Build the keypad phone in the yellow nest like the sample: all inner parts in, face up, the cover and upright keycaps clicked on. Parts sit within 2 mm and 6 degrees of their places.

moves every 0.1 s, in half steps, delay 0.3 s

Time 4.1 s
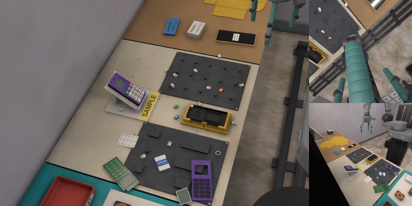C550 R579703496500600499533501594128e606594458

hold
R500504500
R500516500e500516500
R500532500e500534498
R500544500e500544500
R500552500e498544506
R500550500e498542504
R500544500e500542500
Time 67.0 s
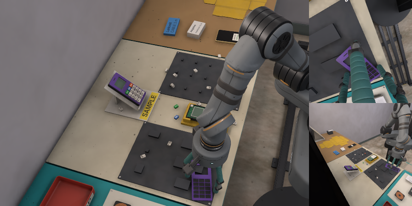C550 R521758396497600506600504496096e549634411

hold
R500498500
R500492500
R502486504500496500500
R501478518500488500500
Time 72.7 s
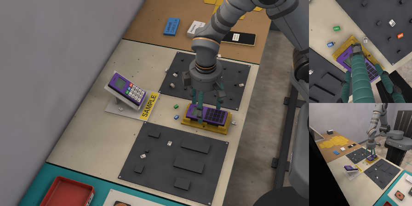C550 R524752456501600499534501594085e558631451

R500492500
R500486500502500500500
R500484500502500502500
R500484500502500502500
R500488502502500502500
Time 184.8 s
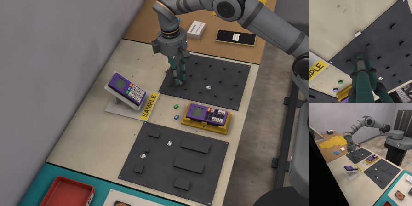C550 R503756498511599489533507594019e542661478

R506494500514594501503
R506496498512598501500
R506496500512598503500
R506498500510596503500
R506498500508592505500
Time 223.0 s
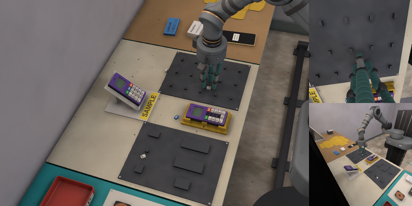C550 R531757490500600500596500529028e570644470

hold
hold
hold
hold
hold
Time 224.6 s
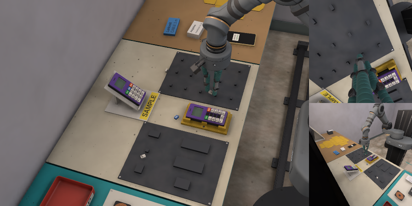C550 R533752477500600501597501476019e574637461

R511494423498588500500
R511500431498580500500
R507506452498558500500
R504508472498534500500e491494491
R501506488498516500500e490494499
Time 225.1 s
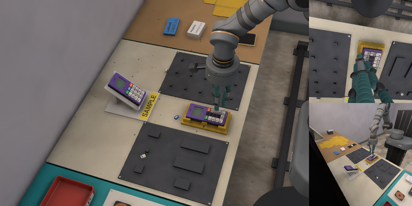C550 R537747455501600501546500411019e580634449

Re496500500
hold
hold
R500504500500500500500
R500508500500502500500
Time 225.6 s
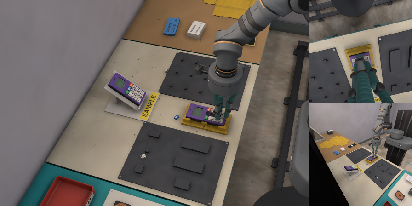C550 R537748448501600500517500402019e579633446

R500508500
R500506500500502500500
hold
R500502500500500500510
R500500500500500500506
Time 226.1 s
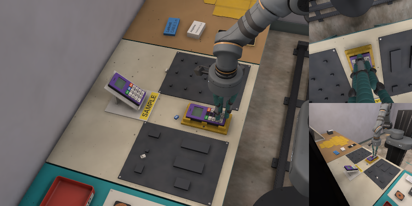C550 R538749448501600500516500401019e578633446

hold
hold
hold
R500494500
R500490496496500500500
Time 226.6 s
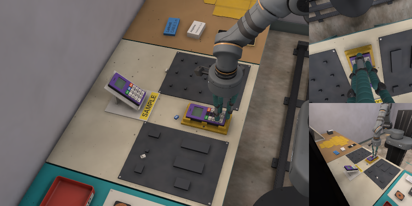C550 R538750448501600500516500401025e578634446

R497488480478500497500
R494488468462500494500
R492496475468500496500
R497506488
R502514494
R502516496
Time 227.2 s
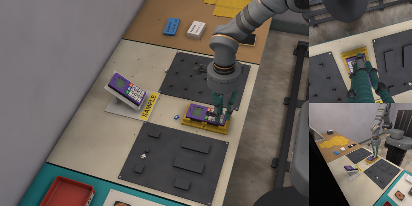C550 R537747444503599486516485402025e577634449

R500522496
R500526494
R503526492
hold
hold
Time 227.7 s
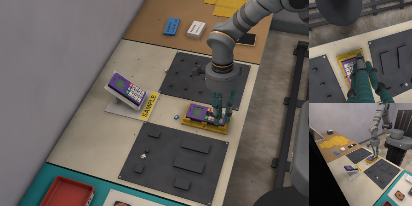C550 R537749443503598480515480403025e575635451

hold
R500508498
R500492502
R500480502
R500474500496498502500
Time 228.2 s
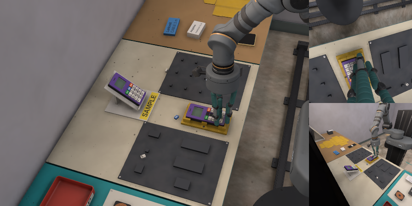C550 R537749443502598482515482403024e576635450

R486484495500486504500
R467498488502470506500
R441508478503444510500
R422512471505424514503
R412512466505414514500
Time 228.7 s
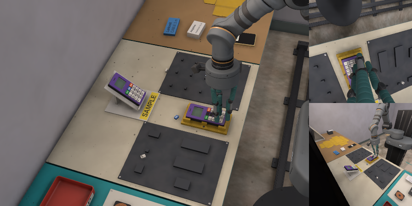C550 R536745443503598480520480404025e577633451

R408512464507412514500e434532472
R408512464507410516500
R410512464505410514500
R408512464505410512500
R406514466507410511500
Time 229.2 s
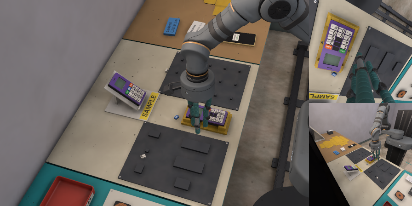C550 R515748435504599486577489438028e560639446

R408512466507410511500
R410510466507410511500
R410512466507410509500
R414512466508416507500
R434510474508434505500
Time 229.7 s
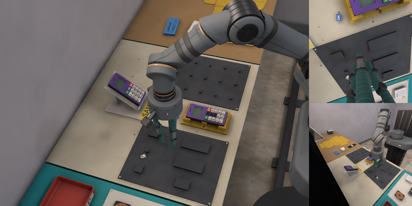C550 R491751425502600493599499517028e540648437

R457504485506456502500
R480500495502478502500
hold
hold
hold
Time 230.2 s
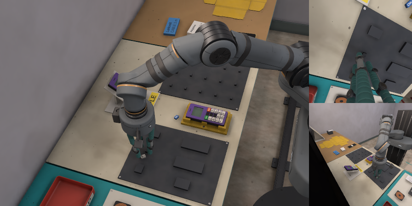C550 R472753418501600500567499574028e524656428

R500506498508500505500
R502512496518500507500e512504475
R504516496522500507500e510508469
R504516498522500507500e508508468
R500514498514498505500e503506478
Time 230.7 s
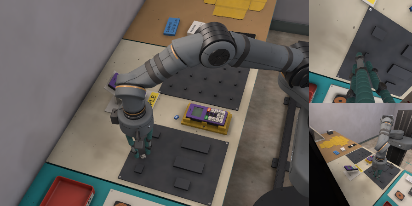C550 R471754418499600502565499576028e524656427

R500510500e504508494
Re498504500
R500502502500500500488
R500500498
hold
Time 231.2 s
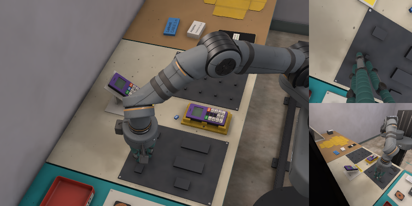C550 R472757417494599516564491576028e526658421

hold
hold
hold
R500498500
R500492500
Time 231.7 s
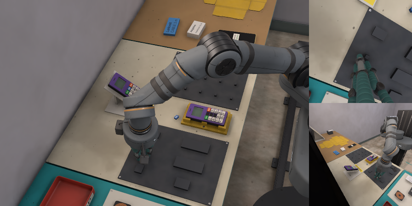C550 R472758417494599516564491576019e526658421

R506484504500498500500
R525478514500490500500
R548474525500480500500
R573478541498470498500
R591482550498464498500
R599486555498460498500
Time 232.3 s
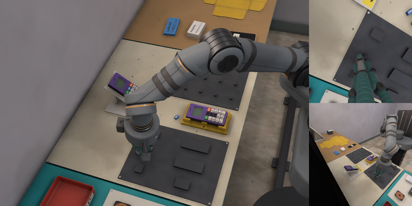C550 R474755418493598516562491578019e529655422

R599486553498460498500
R599486553500460498500
R599486555500460496500
R599486555500458496500
R599488555500460498500
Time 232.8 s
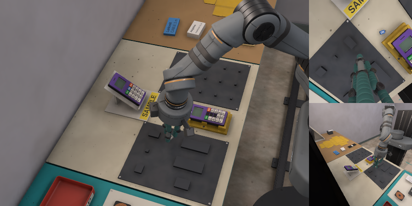C550 R497750431489599512533492594019e551641433

R595494550500462500500
R585500546500466498500
R558506532502476498500
R531510518502486498500
R512508507
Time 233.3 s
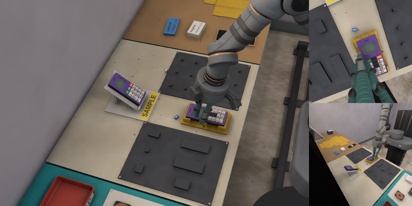C550 R523747446484599507496492600019e574630443

hold
R500500500
hold
R500500500498500498500
R498502502497500492500
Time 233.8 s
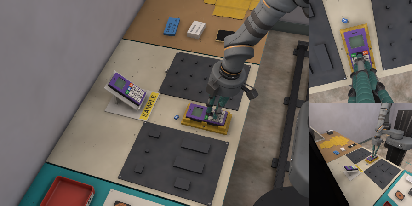C550 R532748450484599506483491598019e579628446

R496506504495500484500
R496510504492500473500
R496510504490500471500
R496508502491500479500
hold
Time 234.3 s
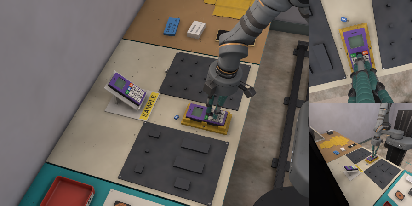C550 R532748450488599504483494598019e575629447

R502502500500500498500
R502502500500500500506
hold
hold
R500500500
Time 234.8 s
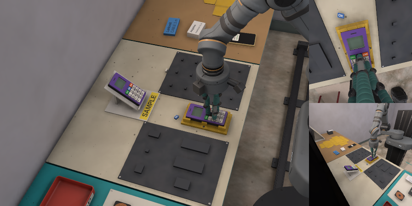C550 R531750451506600498483503598019e566632449

hold
R500494500
R500486504504500502500
R503486520525498510500
R506490534545498517500e539492456
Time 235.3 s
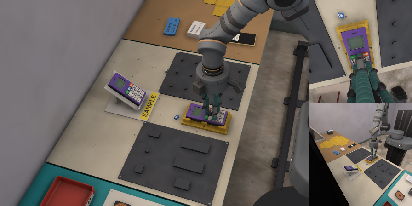C550 R531750451506600497483503598025e566632449

R502496524535500514500
R499504508
R496514504
R498518504
R498520506
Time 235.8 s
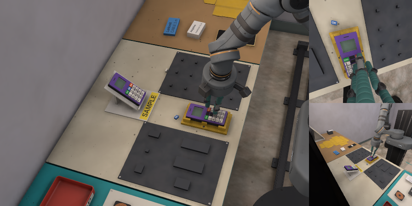C550 R532747456497598520483480596025e572630444

R497526508
R497526508
R497526508
R497526510504500500500
hold
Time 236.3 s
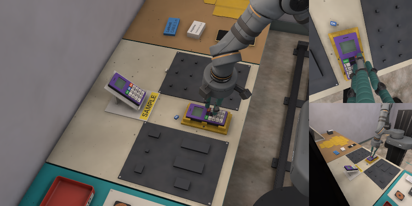C550 R532749456496598519483480597024e571631444

hold
R498508506
R498492504
R500480502
R500474502
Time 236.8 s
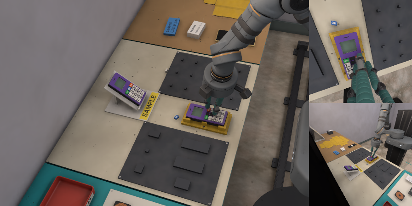C550 R532749456496598518483482597024e571631444

R489484515500500500500
R474498536498502500500
R456508561494504500500
R445512581492504499503
R436514592492504499500
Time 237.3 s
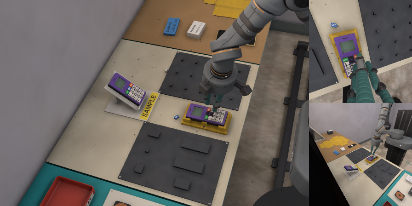C550 R531745457496598520483480596025e573629444

R434514596492506499504
R434514596492506501500
R436514594492504501500
R436514594492504499500
R434514594492506499500
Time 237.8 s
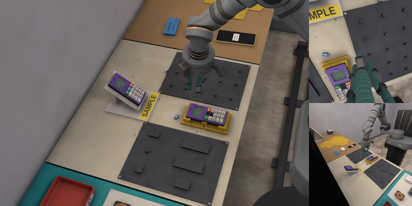C550 R516748478499599512487488598029e560636458

R434516594492506501500
R438514590494504502500
R451510571496504500500
R465508548498502500500
R480504523
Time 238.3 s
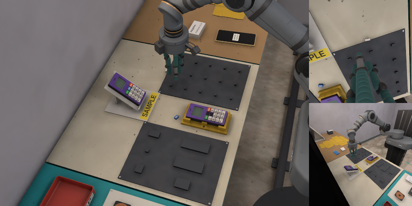C550 R499752503500600502492498600029e545652475

hold
hold
hold
R498506502502502500500
R496512502504504498500
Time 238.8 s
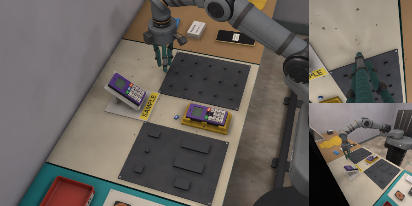C550 R491754514500600499493501600029e537663481

R496518502506504498500
R496520502504502498500
R500516502
R500510502502500500500e502510500
hold
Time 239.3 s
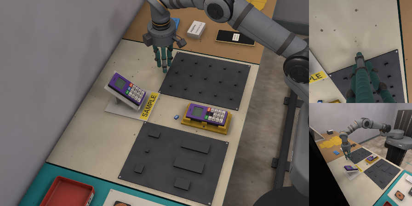C550 R490756514501600502495498600029e536664481

R500500500500500500487
hold
hold
hold
hold
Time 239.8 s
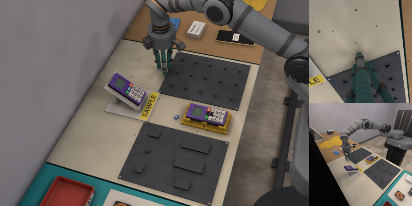C550 R490758515501600503495497600029e535666481

hold
hold
R502494500500498502500
R502488498498496504500
R509486493495486512500
R515486485493474522500
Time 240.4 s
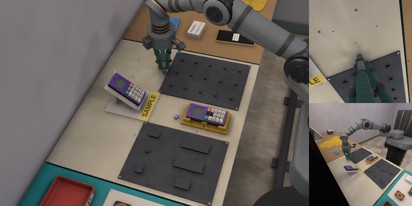C550 R490758515501600503495497600019e535666481

R523488479490464529500
R526490478490458535500
R526494476491456540500
R526496476493456542500
R528496476495458542500
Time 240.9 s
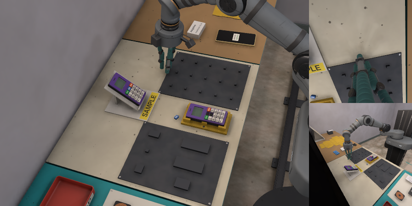C550 R493755512487599498478499598019e547658482

R526496478499460544500
R526500478503460544500
R526506476505462544500
R519510481506470538500e564548504
R515510487504478530500
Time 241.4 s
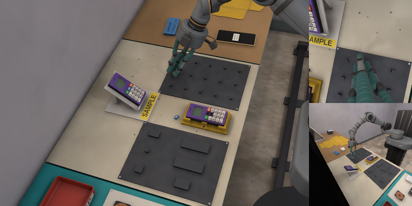C550 R500754505455588483444487582019e570655486

R509508491501488518500
R502508496
hold
R500502500
hold
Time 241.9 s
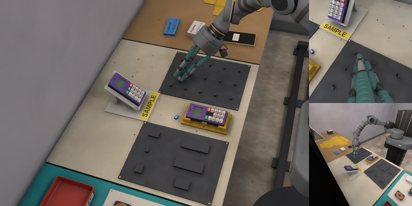C550 R504755501436572474434465567019e584665488

hold
R500502500
R500504500
hold
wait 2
R500502500
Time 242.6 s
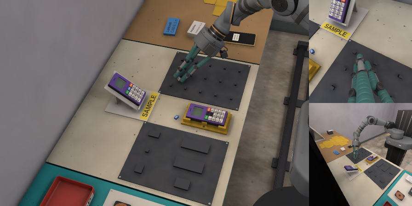C550 R504756501435572473434465567019e584666488

hold
hold
R500502500500498500510
R500502500500498500506
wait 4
R498494500502502498500
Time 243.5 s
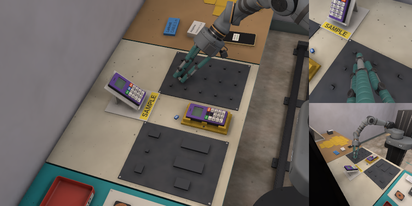C550 R505756501436572473433465566025e584666488

R498488500502500494500
R498486498505500484500
R496488498510500473503
R492492497516500463500
R492496497519500457504
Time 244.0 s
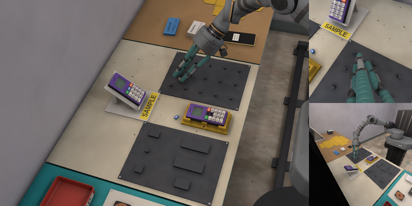C550 R505755501438574474432467566025e583664487

R492500497519500453500
R492500499521500453500
R494500498521500453500
R494498500519502455500
R496500502516502465500
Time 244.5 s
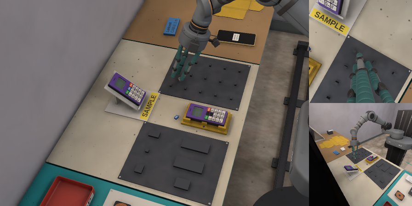C550 R503753500469594486423484562027e568652482

R498500502512500475500
R502500500507500486500
hold
R500500500
hold
